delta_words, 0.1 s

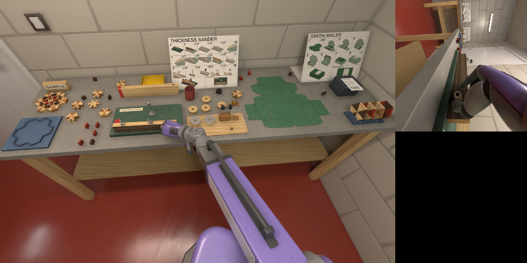R -152 736 577, -24 63 74, -96 -27 -8, 12, tips 15 26 122, 15 69 123, 7 36 87, -9 31 78, -18 32 70. Base. Camera 780, 0 80 60, 100 0 0

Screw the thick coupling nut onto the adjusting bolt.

R right 2 down 1 away 2 tipnear 2 tipleft 23 open 1t500501499i499501500r500500500l500500500 B500500500
